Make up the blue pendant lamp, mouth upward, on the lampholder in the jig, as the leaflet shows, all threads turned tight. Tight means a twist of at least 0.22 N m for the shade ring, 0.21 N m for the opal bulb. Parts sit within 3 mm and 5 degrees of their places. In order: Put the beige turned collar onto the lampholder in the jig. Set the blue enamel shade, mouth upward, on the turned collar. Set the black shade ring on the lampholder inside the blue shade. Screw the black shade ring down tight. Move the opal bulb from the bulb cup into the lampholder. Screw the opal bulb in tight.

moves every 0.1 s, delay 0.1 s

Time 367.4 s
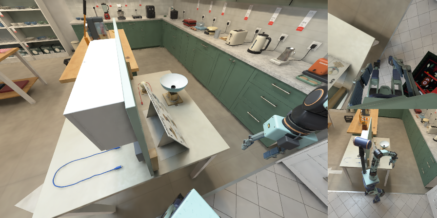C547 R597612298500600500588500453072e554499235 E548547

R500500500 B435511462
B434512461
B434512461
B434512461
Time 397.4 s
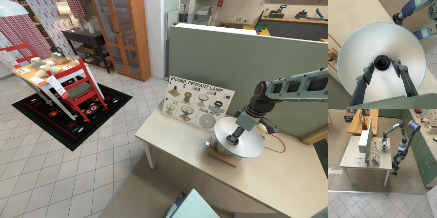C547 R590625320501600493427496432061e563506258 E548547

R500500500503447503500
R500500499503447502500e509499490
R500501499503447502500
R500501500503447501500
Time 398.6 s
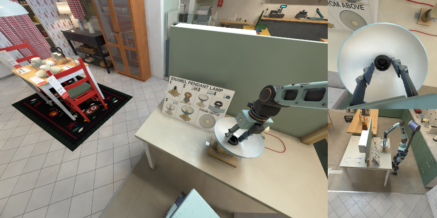C547 R590625320500600500600500504061e573507249 E548547

R500501500500448500500e516505494
R500500500501447500500
R500500499501447500500
R500500500501447500500
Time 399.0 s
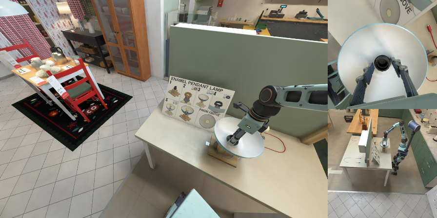C547 R590625319500600500566500575061e579509247 E548547

R499500500501447499500
R500500500501447499500
R500500500500448500500
R500500500500448500500e525513493
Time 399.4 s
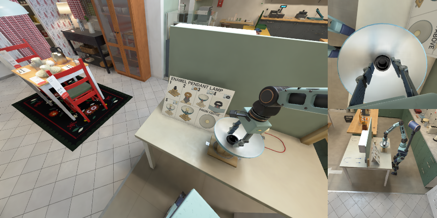C547 R590625319500600500491500600061e586511244 E548547

R500500500501448500500
R499500500501447500500
R500500500501460500500
R500500500501481500500
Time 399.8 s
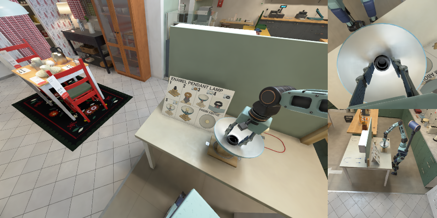C547 R590626320500600500422500562061e597518241 E548547

hold
hold
hold
hold
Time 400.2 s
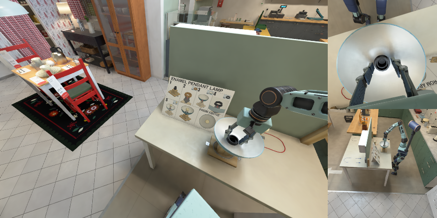C547 R590626319500600500412499548061e599519240 E548547

hold
R499500500
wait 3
R500500500500500500480
hold
hold
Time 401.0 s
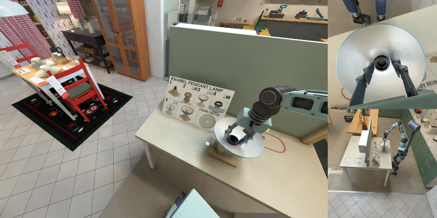C547 R590626319500600500413499549060e598519240 E548547

hold
hold
hold
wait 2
R498501501500512500500
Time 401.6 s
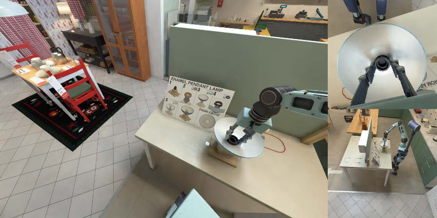C547 R591626319500600500413500549049e598519240 E548547

R498501501499533501500
R498501501499548501500
R499501501499553500500
R499501501499554500500
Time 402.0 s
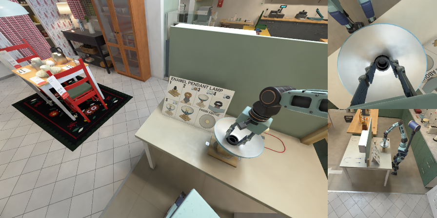C547 R590626319499600500440500580049e593515242 E548547

R499501501499553500500
R499501500499553500500
R500501500499553501500
R500501500499553501500
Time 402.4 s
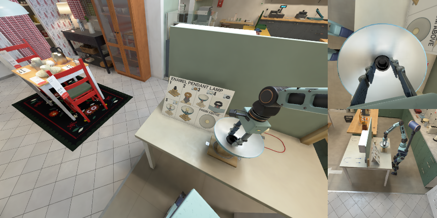C547 R590626320500600500517500598049e583510245 E548547

R500501499499553501500e488496506
R500501499498553501500
R500501499498553501500
R499501499498552501500
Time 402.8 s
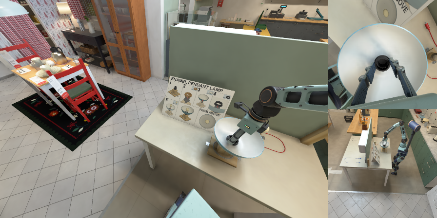C547 R590626320500600501584499555049e576508247 E548547

R499501498499553501500
R499501498499553501500
R499501498499553502500
R499501498499554502500
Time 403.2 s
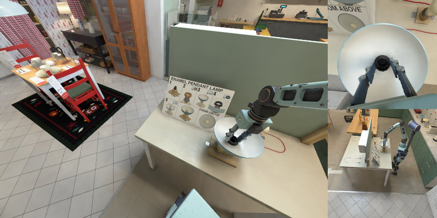C547 R591626320501600501598499478049e571506250 E548547

R498501498499553501500
R498502499499553501500
R498502499499553501500e497500503
R498502499499552501500
